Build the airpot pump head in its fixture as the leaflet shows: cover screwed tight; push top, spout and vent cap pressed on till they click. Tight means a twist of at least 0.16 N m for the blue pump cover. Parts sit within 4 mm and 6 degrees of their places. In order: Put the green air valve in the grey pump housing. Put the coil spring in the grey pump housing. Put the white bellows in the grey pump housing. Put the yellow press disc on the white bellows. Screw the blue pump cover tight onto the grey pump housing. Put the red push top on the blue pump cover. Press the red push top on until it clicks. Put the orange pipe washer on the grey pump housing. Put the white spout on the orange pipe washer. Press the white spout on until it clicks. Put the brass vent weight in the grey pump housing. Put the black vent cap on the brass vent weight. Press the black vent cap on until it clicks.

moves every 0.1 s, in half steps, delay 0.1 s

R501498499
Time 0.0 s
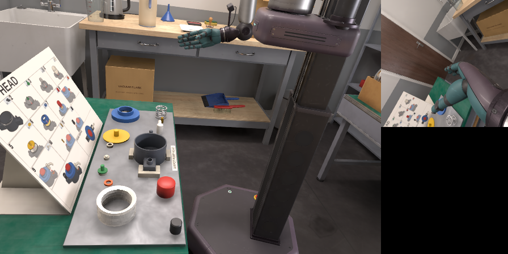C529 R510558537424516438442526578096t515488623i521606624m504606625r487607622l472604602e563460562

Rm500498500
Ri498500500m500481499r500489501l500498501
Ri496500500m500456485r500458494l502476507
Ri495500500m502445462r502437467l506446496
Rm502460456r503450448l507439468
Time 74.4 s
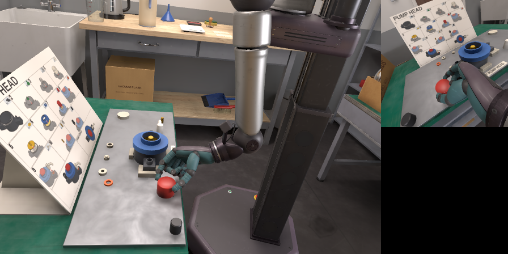C529 R503616384450557435421500561026t515518625i515574626m506544574r490540566l479539560e538504410

Rt501513498i501486497m500500497r500500497l500500497
Rt501517497i502483496l501500497
R501496501m500500497r500500497
R500478506t501519496i502482496m500500497r500500497l501501498
R498456511m500500497l500500498
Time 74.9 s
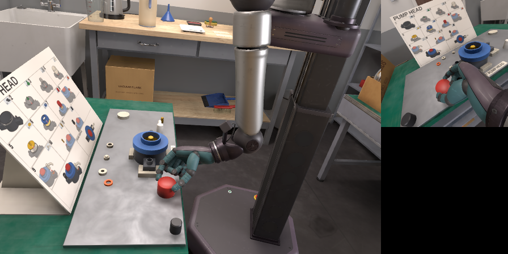C529 R503616384450557435421500561024t515519624i516572625m506544571r490540563l479539557e538504410

R489432530499496499500m500500497r500500497l500500498
R478416553499492499500m500500497r500500497l500500498
R468416579500488500500e471414520
R461424600500484500500m500500497r500501498l500501498
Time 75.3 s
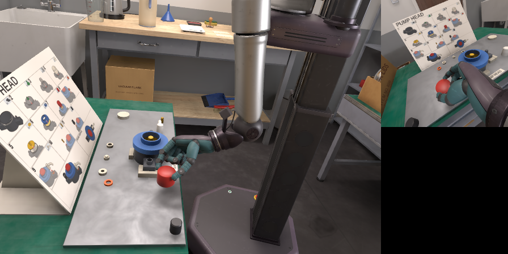C529 R502608388451558434420500560024t515519624i515573625m506544567r490540560l479540554e535495411

R457440612500482500500
R455452618499482501500
R455468618499482501500m500501498r500501498l500501499
R459480611500484500500
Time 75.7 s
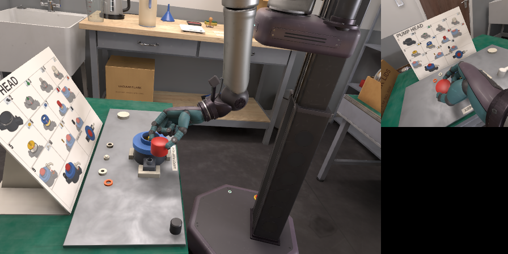C529 R495597404458558430415500552024t515519624i515573625m506544564r490541558l479541552e528484416

R466496588500486500500e466516531
R478508563500490500500r499502499
R489512536
hold
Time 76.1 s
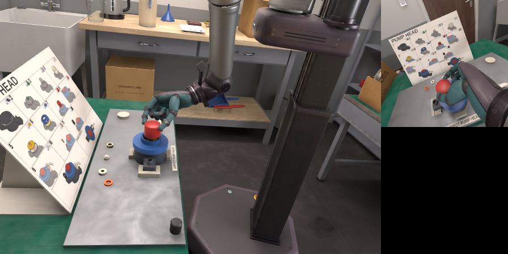C529 R489595419464558427410500544024t515519624i515573625m506545563r490542556l478541551e522485422

hold
hold
hold
R500506503500500503500
R500516503499500504500
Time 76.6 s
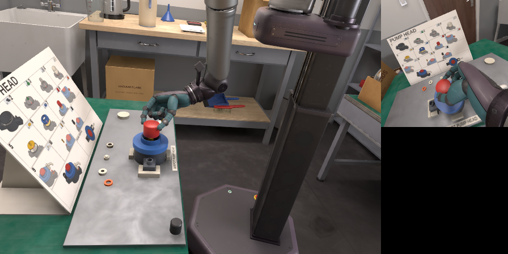C529 R488596421464557426410500544024t515519624i515573625m506545563r490543556l478541551e521487422

R500524503
R500528503
R501530501
R501528501
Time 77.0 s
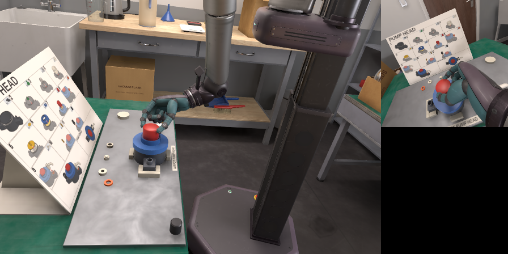C529 R488600421464557426410499544024t515519624i515573625m506545563r490543556l478541551e521491423

R501520501
R501510501
hold
hold
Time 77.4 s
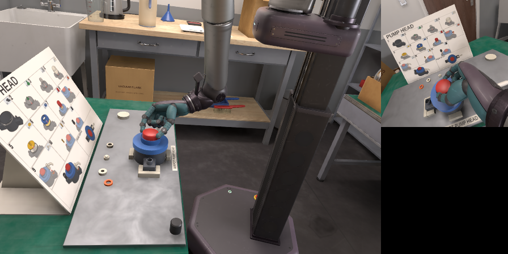C529 R487603421463556426410499544025t515519624i515573625m506545563r490543556l478541551e520495423

hold
Rt501513497i501487497
Rt500505499i500495499
Rt500499500i500501500
Rt500497500i501503500
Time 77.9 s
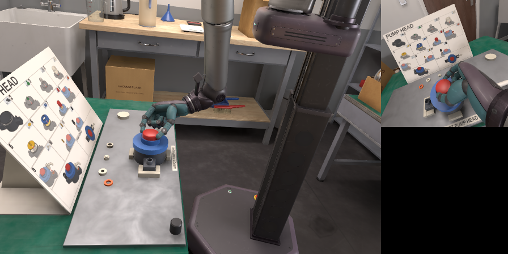C529 R487604421463556426410499544025t515519624i515573625m506545563r490543556l478541551e520495423

Rt500495500i501505500
Rt500492500i500509500m500499505r500498504l500499502
Rt500495500i500507500m500500506r500499504l501498506
Ri499503500m500500506r500498507
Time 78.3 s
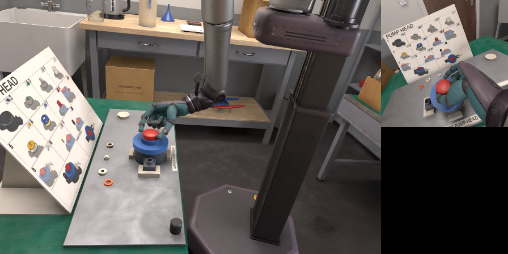C529 R487604421463556426410499544033t515513624i515579625m506544564r490542557l478541552e520495423

Rm500500506r500500504l500500502
R501490501m500499505r500501503l500500502
R501480501m500499504r500500502
R501470501r500500502l501499503
